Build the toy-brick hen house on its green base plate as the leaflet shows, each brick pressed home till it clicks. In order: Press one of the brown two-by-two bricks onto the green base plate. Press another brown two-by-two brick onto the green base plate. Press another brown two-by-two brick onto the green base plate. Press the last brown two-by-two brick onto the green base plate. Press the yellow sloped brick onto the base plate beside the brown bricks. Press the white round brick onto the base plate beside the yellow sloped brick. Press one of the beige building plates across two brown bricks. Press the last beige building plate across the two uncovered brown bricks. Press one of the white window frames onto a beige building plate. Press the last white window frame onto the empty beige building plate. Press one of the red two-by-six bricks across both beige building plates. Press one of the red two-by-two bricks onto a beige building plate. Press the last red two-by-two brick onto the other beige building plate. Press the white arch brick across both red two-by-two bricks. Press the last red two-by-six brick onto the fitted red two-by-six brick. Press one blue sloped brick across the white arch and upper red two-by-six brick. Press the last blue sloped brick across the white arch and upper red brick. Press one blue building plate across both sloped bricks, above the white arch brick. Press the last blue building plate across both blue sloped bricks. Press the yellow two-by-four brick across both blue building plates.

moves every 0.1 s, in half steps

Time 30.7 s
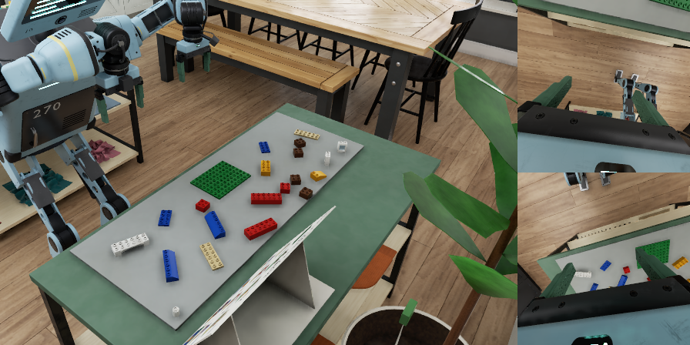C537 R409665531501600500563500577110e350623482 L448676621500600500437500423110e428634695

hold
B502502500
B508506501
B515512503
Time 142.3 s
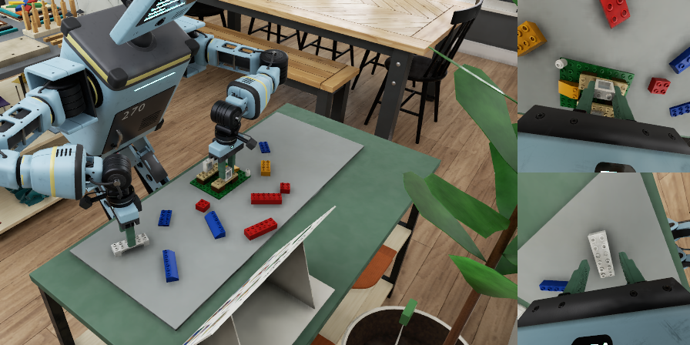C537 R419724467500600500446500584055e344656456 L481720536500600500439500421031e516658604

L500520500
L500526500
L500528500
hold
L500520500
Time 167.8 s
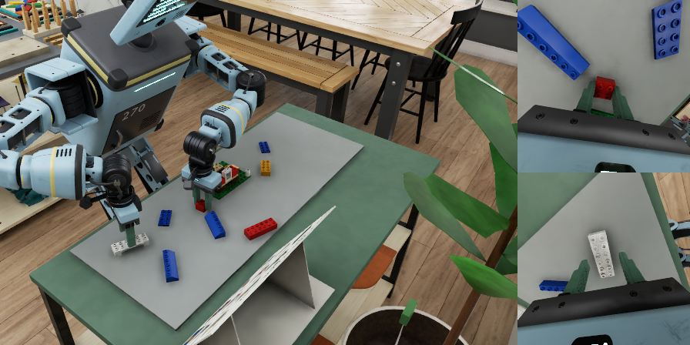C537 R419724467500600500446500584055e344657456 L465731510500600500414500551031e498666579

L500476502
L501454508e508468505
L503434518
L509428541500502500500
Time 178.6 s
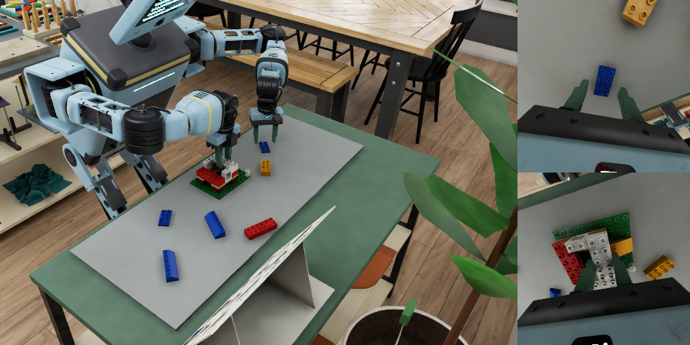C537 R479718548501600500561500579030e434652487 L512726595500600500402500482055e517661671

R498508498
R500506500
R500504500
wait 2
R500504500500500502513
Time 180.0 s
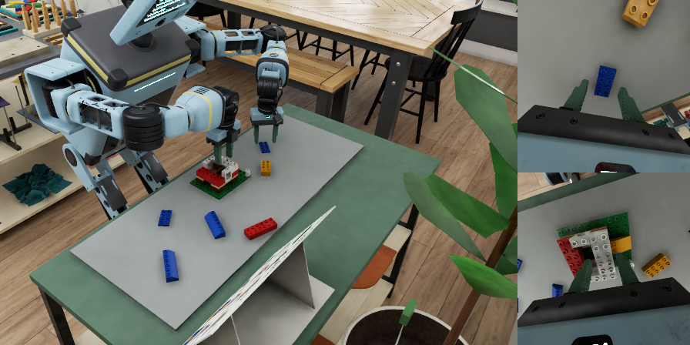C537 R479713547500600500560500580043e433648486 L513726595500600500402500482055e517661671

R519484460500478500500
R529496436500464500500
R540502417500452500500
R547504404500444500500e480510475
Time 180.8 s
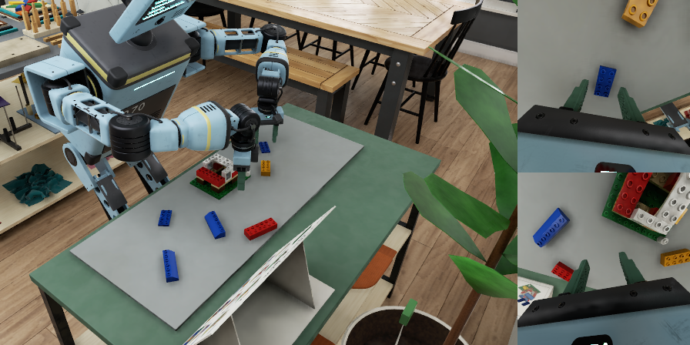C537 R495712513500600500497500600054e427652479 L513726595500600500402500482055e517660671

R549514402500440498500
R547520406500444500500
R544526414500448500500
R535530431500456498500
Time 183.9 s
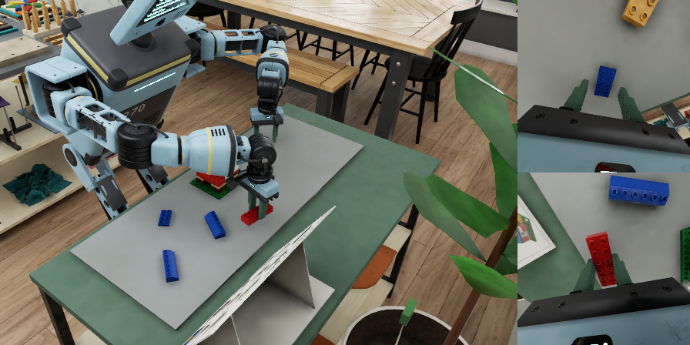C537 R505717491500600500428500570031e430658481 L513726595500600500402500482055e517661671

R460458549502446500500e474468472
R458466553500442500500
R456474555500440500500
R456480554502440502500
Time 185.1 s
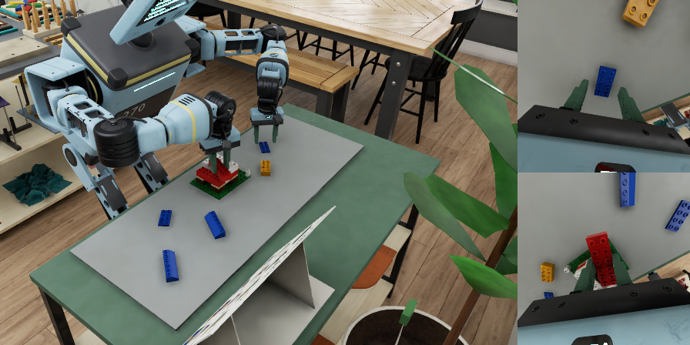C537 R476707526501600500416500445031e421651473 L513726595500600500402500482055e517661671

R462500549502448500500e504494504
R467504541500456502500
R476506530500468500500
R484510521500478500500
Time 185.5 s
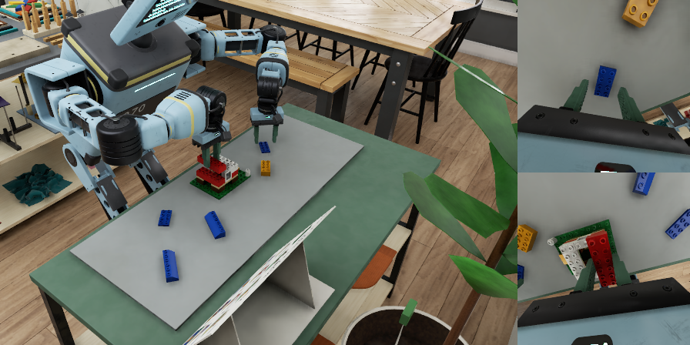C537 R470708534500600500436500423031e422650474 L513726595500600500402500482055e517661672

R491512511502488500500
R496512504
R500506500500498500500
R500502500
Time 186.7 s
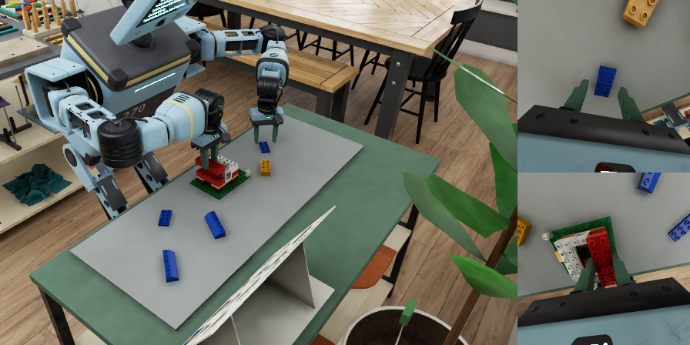C537 R469711535500600500439500421031e422652474 L513726595500600500402500482055e517661672

R500518500
R500522500
R500522500
R500516502
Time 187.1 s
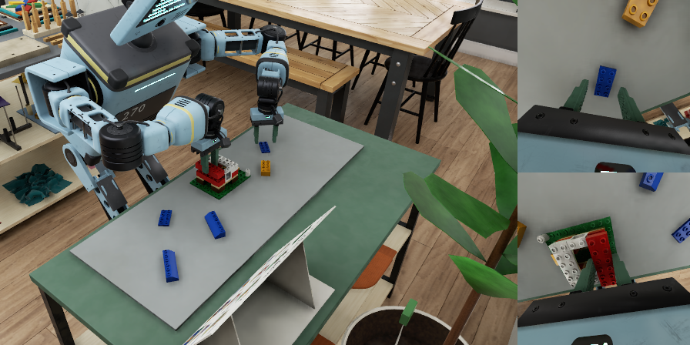C537 R469715535500600499439499421031e422655474 L513726595500600500402500482055e517661672

R502508504
R502504504
R502506502
R500512500
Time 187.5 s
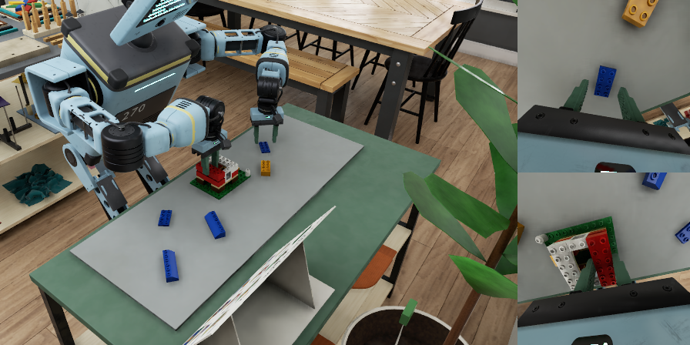C537 R469717535500600499439499421031e423656475 L513726595500600500402500482055e517661672

R500520500
R500530500
R500540500
R500538500
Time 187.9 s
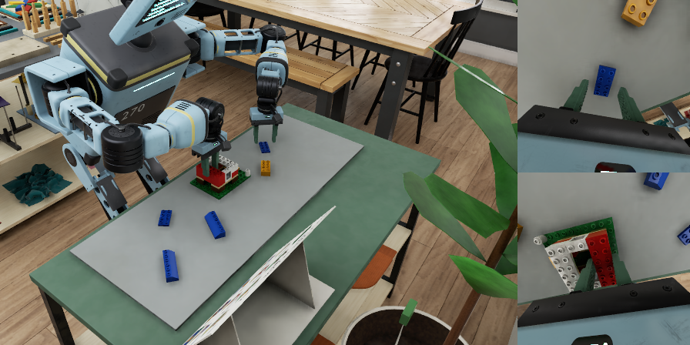C537 R469718535501600499439499421031e423657475 L512726595500600500402500482055e517661671

R498532500
R500522500e500504500
R500510500
R500506500
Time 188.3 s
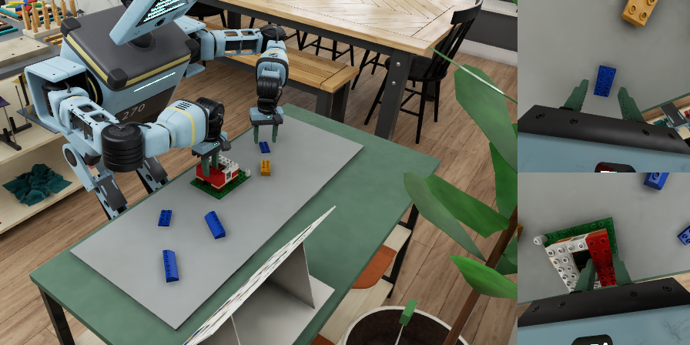C537 R469718535501600499439499421030e423656475 L513726595500600500402500482055e517661671

hold
hold
R500506500500500502513
hold
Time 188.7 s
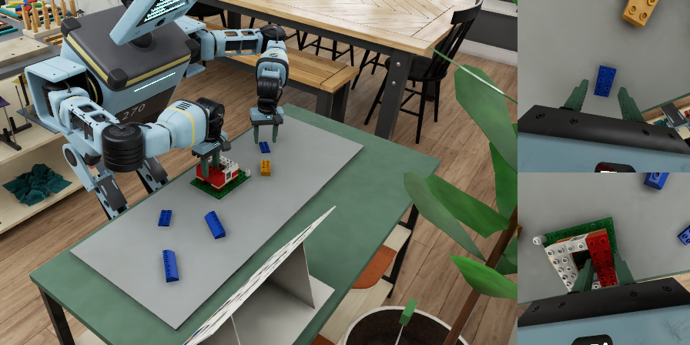C537 R469719535500600498439499421043e423656475 L513726595500600500402500482055e517661671

hold
hold
R500494500
R500486500
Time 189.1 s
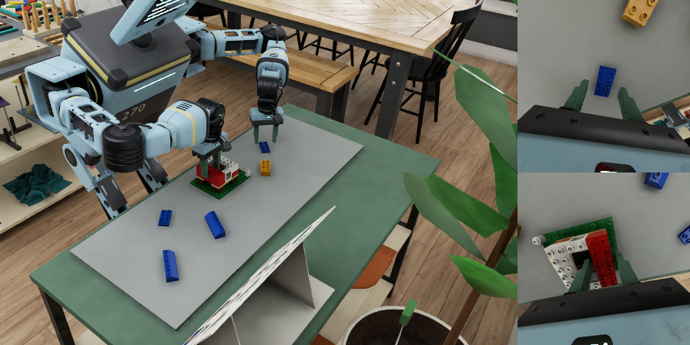C537 R469718535500600499439499421043e423656475 L513726595500600500402500482055e517661671

R500474500
R500462500
R501464488500504500511
R504480470500510500500
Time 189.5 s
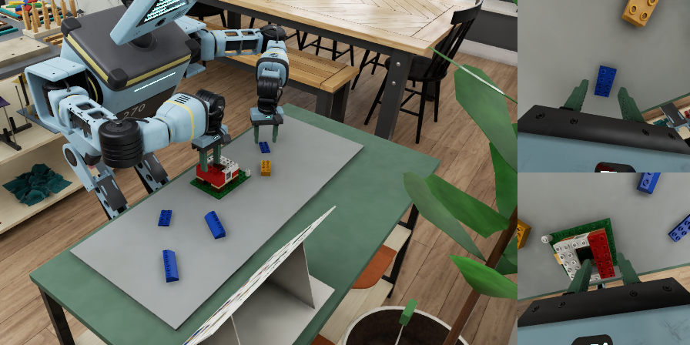C537 R469711534500600499437499422053e422653474 L513726595500600500402500482055e517661671

R506496445500518500500
R510500425500524500500
R511502411500528500500e455498467
R511504403500530500500e456498469
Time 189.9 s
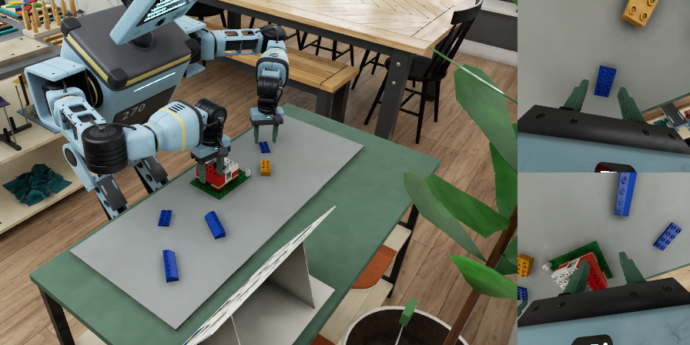C537 R471711517500600499424499435054e415653468 L513726595500600500402500482055e517661672

R512510399500532500500e456504471
R512516401502532500500e462510477
R513520407500528500500
R508532421500524500500
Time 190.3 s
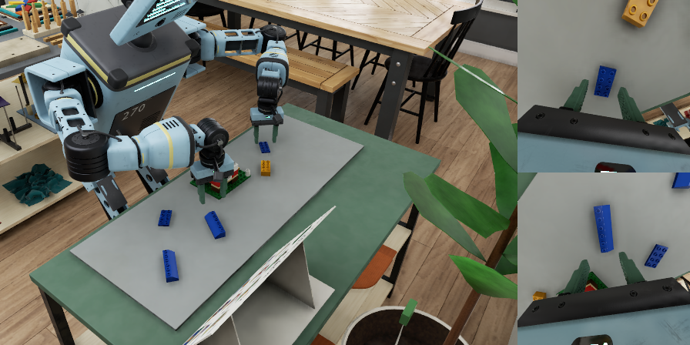C537 R474715497500600500412500453054e406654463 L513726595500600500402500482055e517661672

R506534441500518500500
R503536464500512500500
R505528482498506500500
R502520494
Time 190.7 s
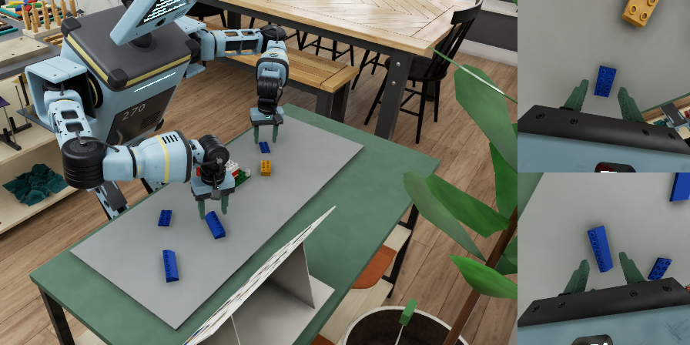C537 R475721489500600500408500460054e404658461 L513726595500600500402500482055e517661672

R500510500
R500506500
hold
R500500500
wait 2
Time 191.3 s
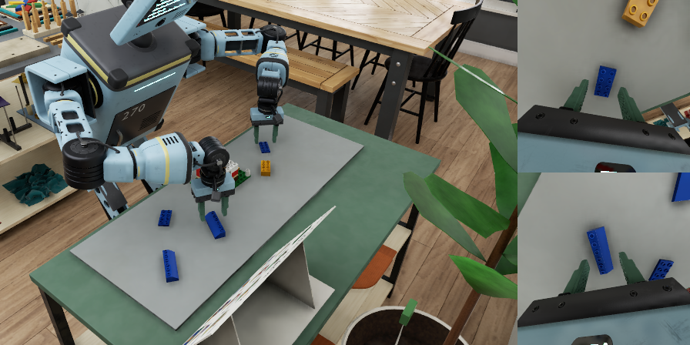C537 R475722489500600500408500460054e404659461 L513726595500600500402500482055e517661671

hold
R502510500
R504520498
R504530498
R504534500502500500486
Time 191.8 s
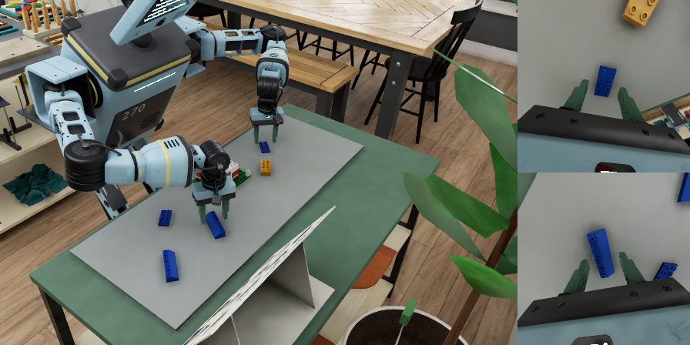C537 R476726489500600500408500460054e405661462 L513726595500600500402500482055e517661671

R502532500e502508502
R500526500e502506502
R500516500
R500510500500500500460
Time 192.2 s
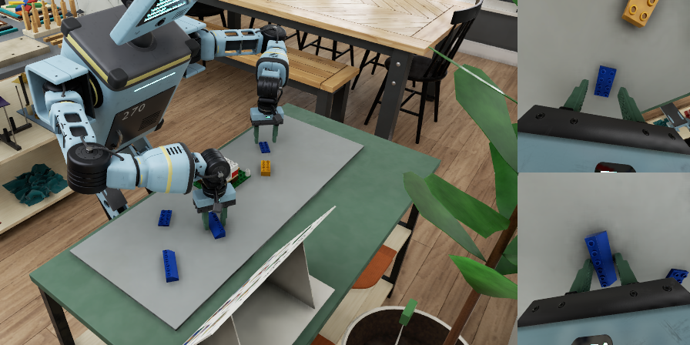C537 R476732489500600500408500460040e405663462 L513726595500600500402500482055e517661671

hold
hold
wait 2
R500490500
R500476502
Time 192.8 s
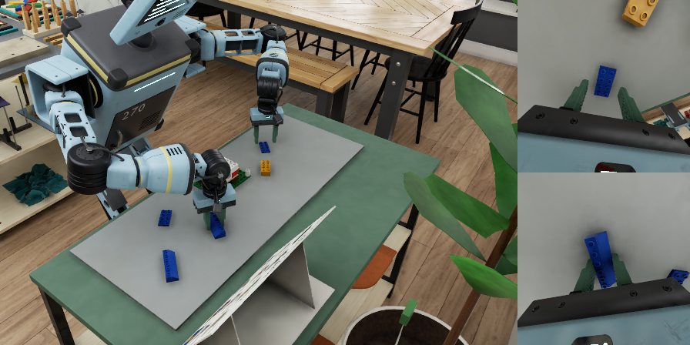C537 R476731489500600500408500460031e405663462 L513726595500600500402500482055e517661671

R499452510500504500500
R498434522498512500500
R496428546498526500500
R491432571500538500500e517462509
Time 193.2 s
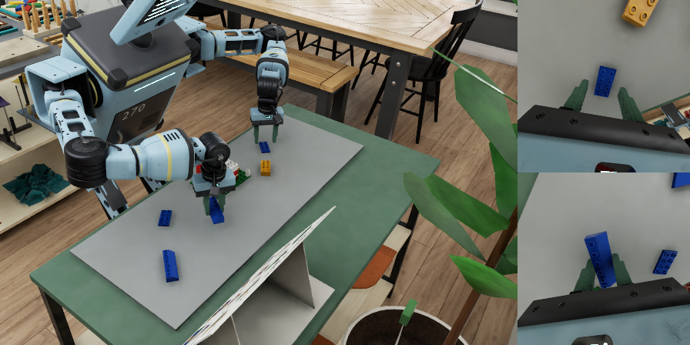C537 R475719494500600500405500470031e406657462 L513726595500600500402500482055e517661671

R487446587500546500500e527466516
R485462597500552500500e532474520
R486474603500554502500
R488482605502556500500
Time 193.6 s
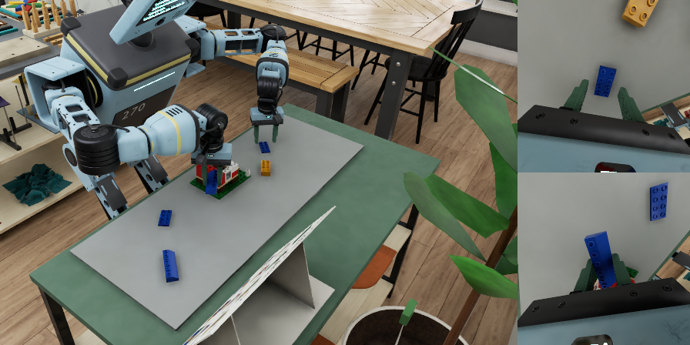C537 R472710515500600499400500506031e412651467 L513726595500600500402500482055e517660671

R486492607502558500500
R486496605500556500500
R487500595500552502500e549486542
R488502581502544500500e541490539
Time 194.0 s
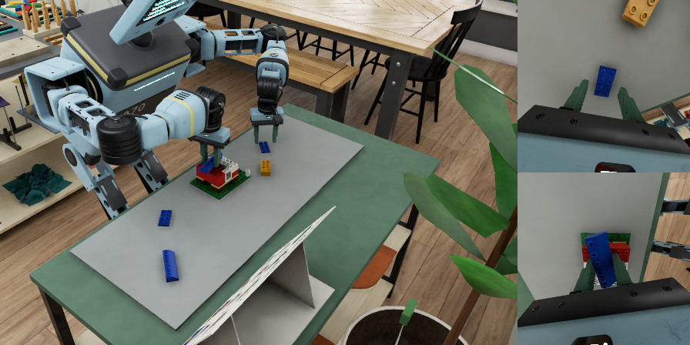C537 R469709537500600500411500545031e423649475 L513726595500600500402500482055e517661671

R490506559502532500500
R495510540500522500500
R498512522500514500500
R499510510
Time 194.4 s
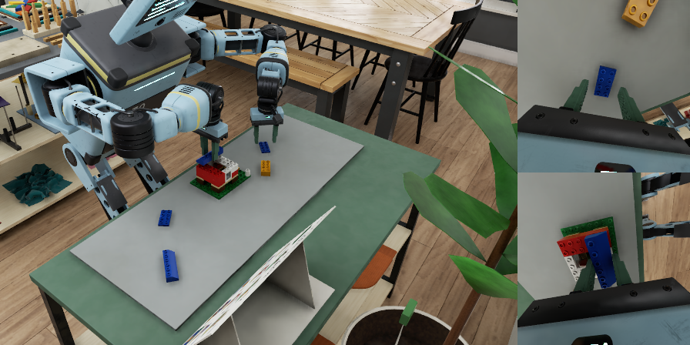C537 R468711546500600500420500560031e428650481 L513726595500600500402500482055e517660671

R498506502500502500500
hold
hold
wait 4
R500506502
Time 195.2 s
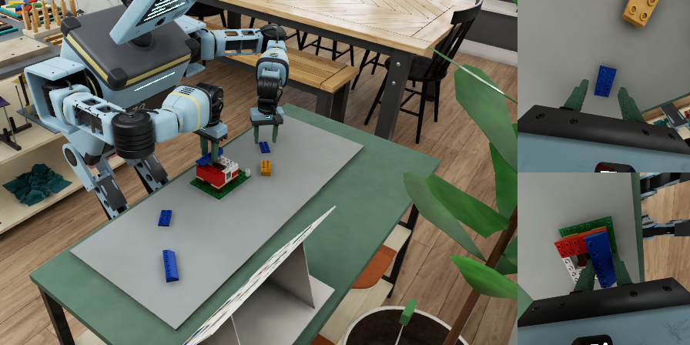C537 R468712547500600500421500561031e429650481 L513726595500600500402500482055e517660671

R500512502502502498500
R500512502
R500508500500500500500
R500512500
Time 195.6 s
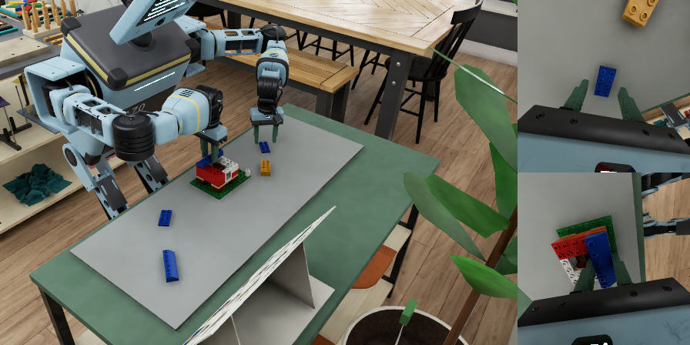C537 R468714547501600500421500561031e429652481 L513726595500600500402500482055e517660671

R500520500
R500528500
R500538500
R500534500
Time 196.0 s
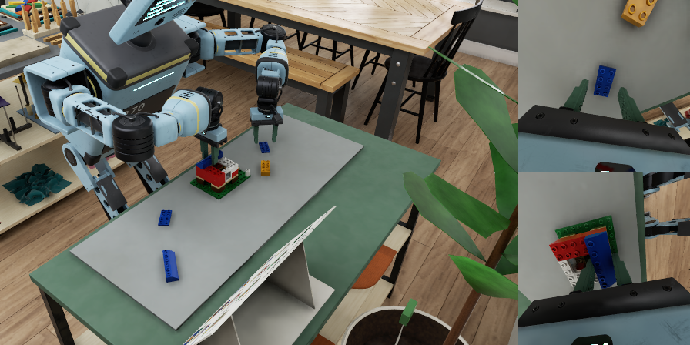C537 R468715547501600500421501561031e429653481 L512726595500600500402500482055e517660671

R500532500
R500522500
R500512500
R500510500
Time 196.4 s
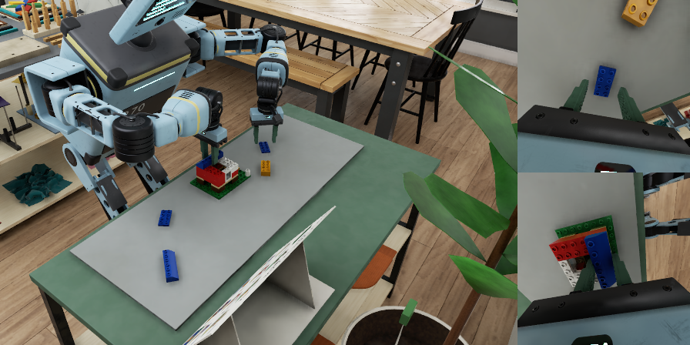C537 R468715547501600500421501561031e429653480 L513726595500600500402500482055e517661671

R500508500
hold
hold
R500508500500500502513
hold
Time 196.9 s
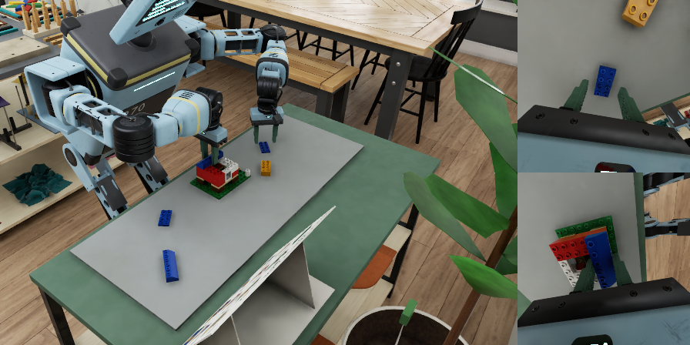C537 R468715547501600500421501561038e429653480 L513726595500600500402500482055e517660671

hold
hold
R500494500
R500482500
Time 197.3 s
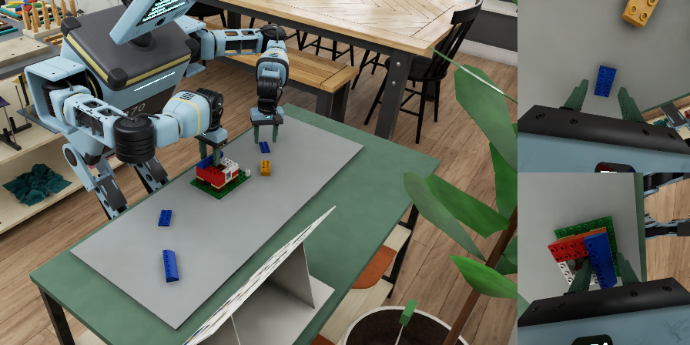C537 R468716547500600500421500561044e429653481 L513726595500600500402500482055e517660671

R500468500
R500454500e496466498
R499456488500498500511
R496474470500492500500
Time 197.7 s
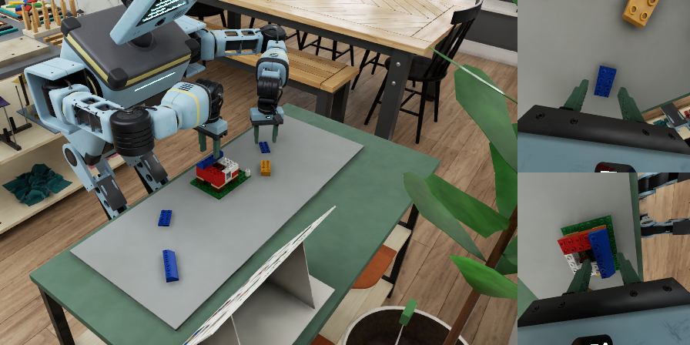C537 R468707546501600500421500561054e428648480 L513726595500600500402500482055e517661671

R490492445500486500500
R486498421500478500500
R481502403500474500500
R480502395500472500500
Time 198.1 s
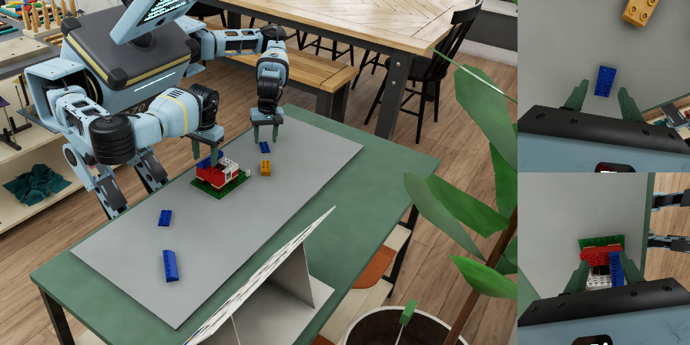C537 R465706531501600501413500549055e417649470 L513726595500600500402500482055e517661671

R480504391500472500500e420506448
R482504389498470500500e420500456
R480504391498470500500
R480504391500470500500
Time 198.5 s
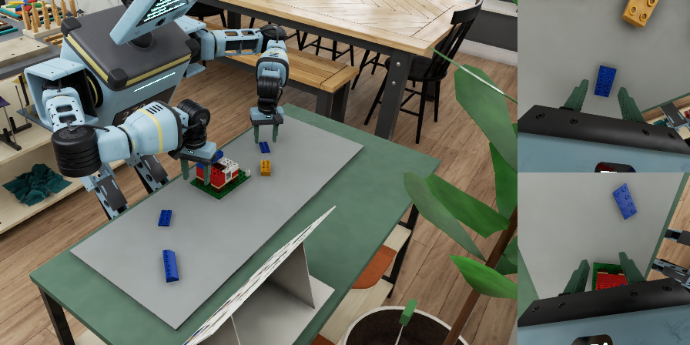C537 R461706507501600500404501528055e399650460 L513726595500600500402500482055e517660672

R480510391500470502500
R480508391498470500500
R480512391498470500500e441506484
R480514391500470500500e445504488
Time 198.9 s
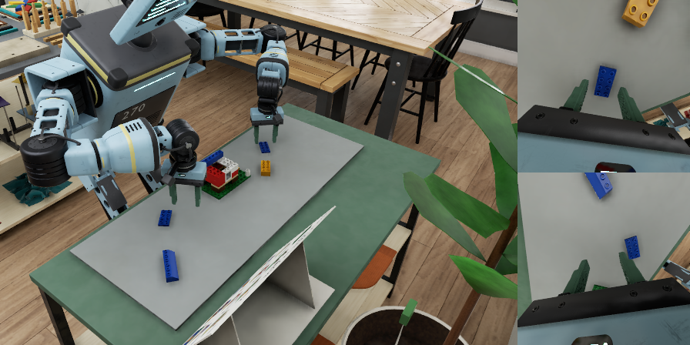C537 R456709484500600501400500507055e385653455 L513726595500600500402500482055e517661671

R482516393500472500500e453506492
R482520393498472500500
R480528399498472500500
R483534409500474500500
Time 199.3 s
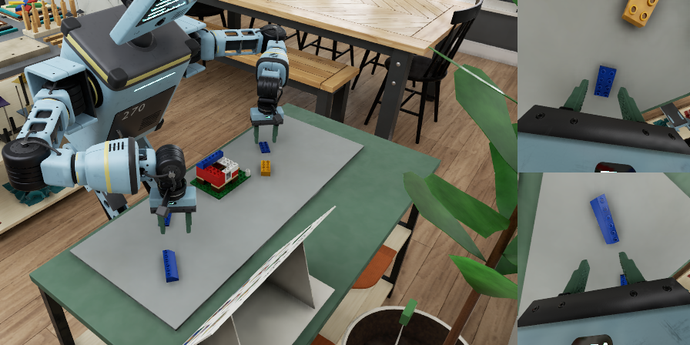C537 R452713461500600500401500486055e376655453 L513726595500600500402500482055e517661672

R487538429500480500500
R492538452498486500500
R494532474498492500500
R497522490
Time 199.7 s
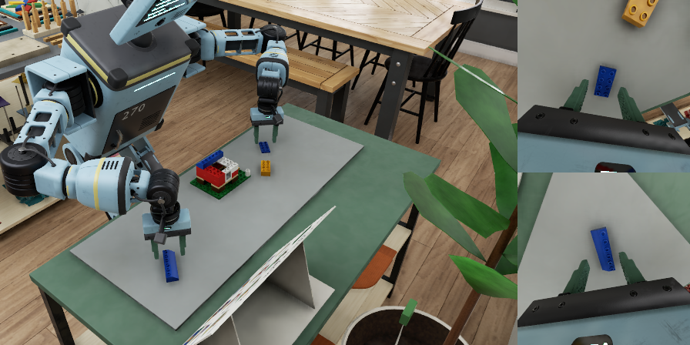C537 R450721449500600500403500475055e374658453 L513726595500600500402500482055e517661671

R500514496
hold
hold
hold
hold
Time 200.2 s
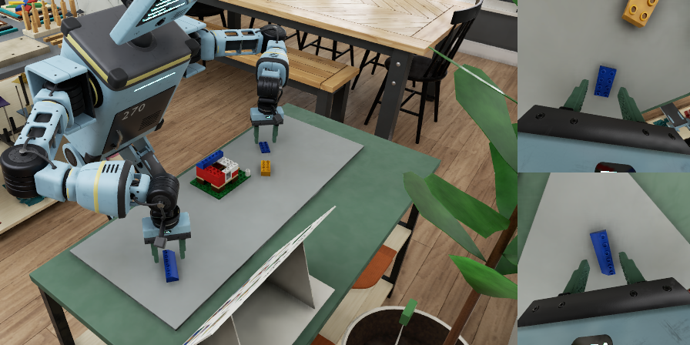C537 R450723449500600500403500475055e374659453 L513726595500600500402500482055e517661671

hold
R500510502
R500520504
R500530504e504504500
R500534502500500500486
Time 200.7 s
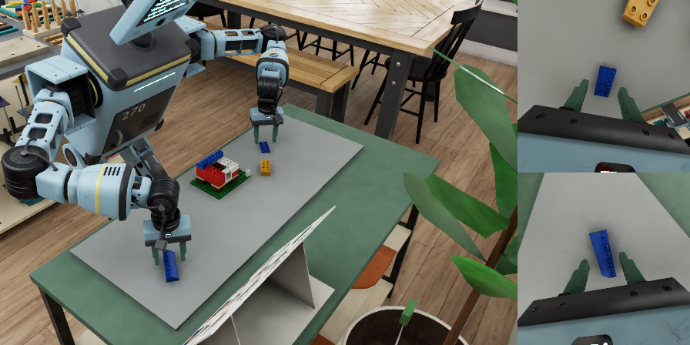C537 R450726449500600500403500475055e374660453 L513726595500600500402500482055e517661671

R500530502
R500524502
R500516500
R500508500
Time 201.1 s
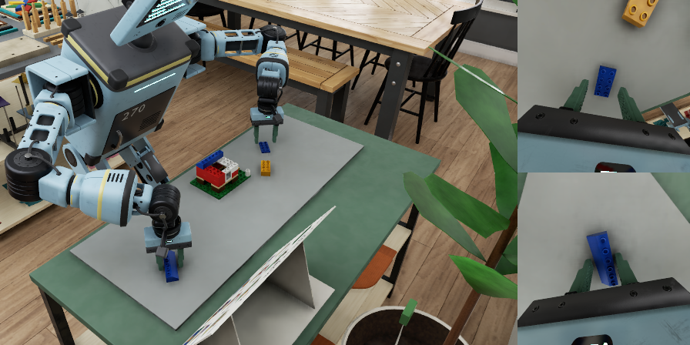C537 R450732449500600500403500475041e375662453 L513726595500600500402500482055e517661672

hold
R500502500
R500502500500500500460
R500500500
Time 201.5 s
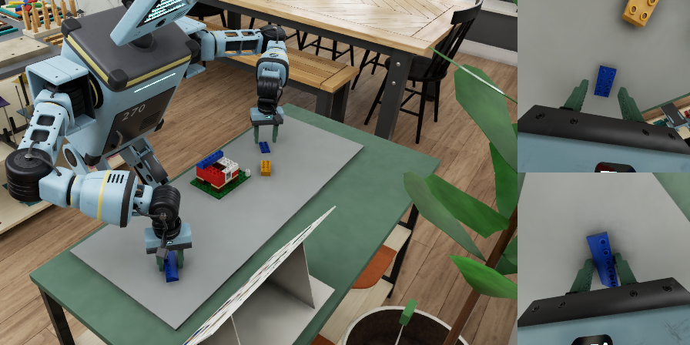C537 R450732449500600500403500475033e375662453 L513726595500600500402500482055e517661672

hold
hold
R500498500
R500490500
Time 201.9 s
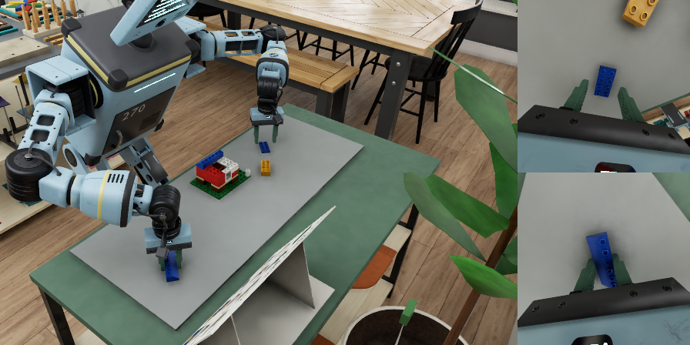C537 R450732449500600500403500475031e375662453 L513726595500600500402500482055e517661672

R502476502
R505458514500504500500
R510444531500510500500
R520440555500516500500
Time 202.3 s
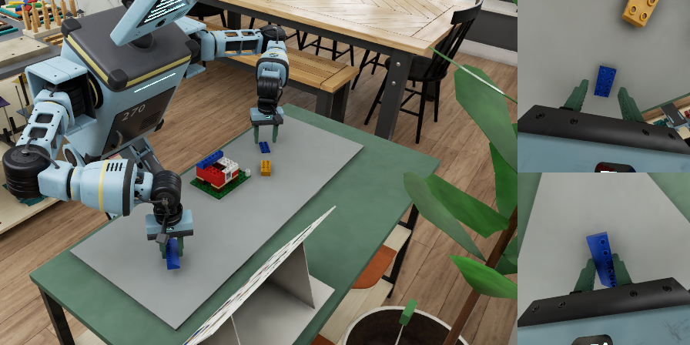C537 R452722454500600500402500480031e375659453 L513726595500600500402500482055e517661672

R528444574500522500500e530474504
R531456588500526500500e537476505
R531468594500528500500e547480508
R533476596502528502500
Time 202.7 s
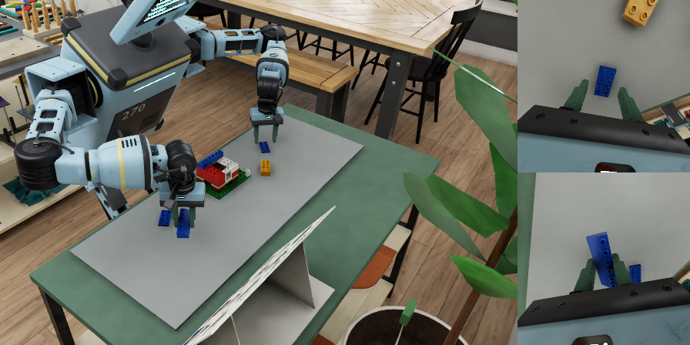C537 R458713473500600499400500499031e382655454 L513726595500600500402500482055e517661671

R535480596502530500500
R534486598500530500500
R534486600500530500500
R534488600500530500500e570488527
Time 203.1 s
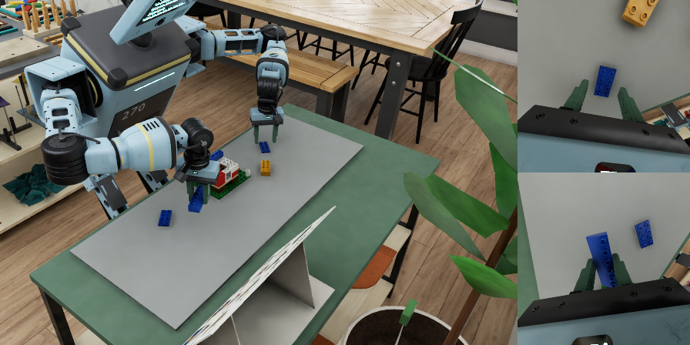C537 R466710494500600500402500521031e396653458 L513726595500600500402500482055e517661671

R534492600500530500500e571488531
R536494598500530500500e573494537
R536496598502530500500e573494543
R534498600502530500500
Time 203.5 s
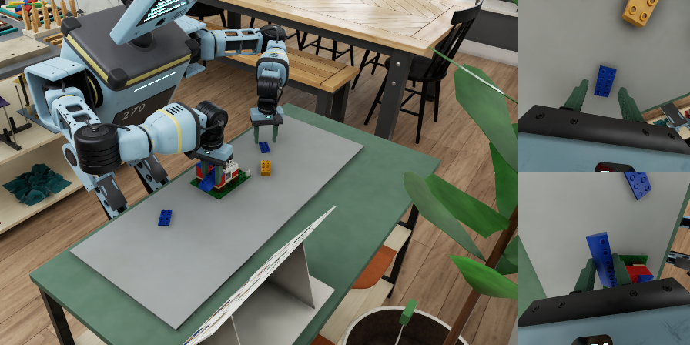C537 R473709516500600500409500542031e411651466 L513726595500600500402500482055e517661671

R534498598500530500500
R529500586500526500500
R526502572500522500500
R518508553500516498500
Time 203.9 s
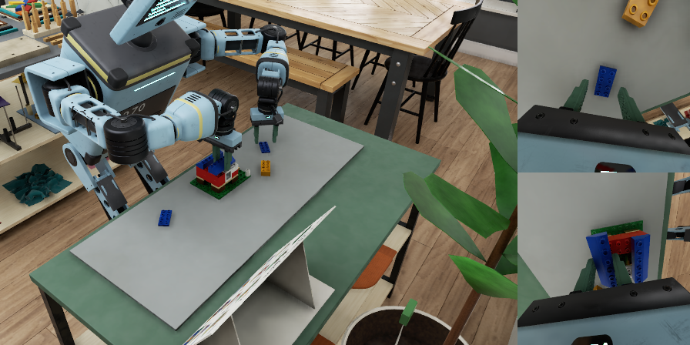C537 R479709533499600500418500558031e425651477 L513726595500600500402500482055e517661671

R513512535502510498500
R508512519502506500500
R503510508e509498509
R500506502
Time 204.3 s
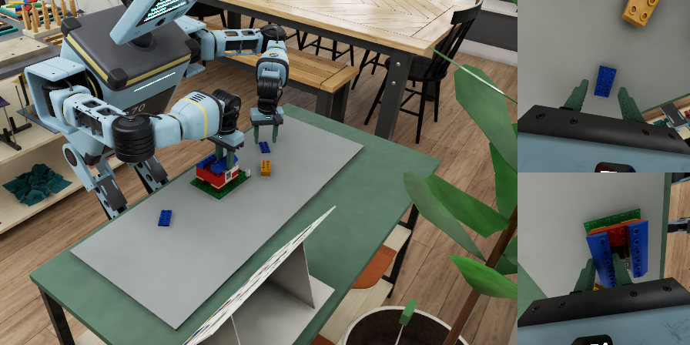C537 R480712537500600500421500561031e428653480 L513726595500600500402500482055e517661671

hold
hold
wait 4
R500506500
R500510500
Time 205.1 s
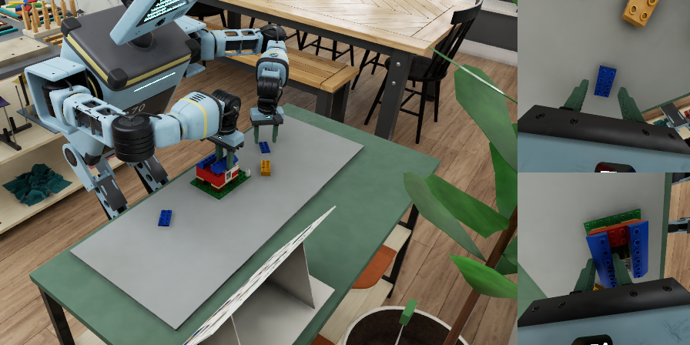C537 R480712537500600500421500561031e428652480 L513726595500600500402500482055e517661671

R500510502
R500508502
R500514500
R500522500
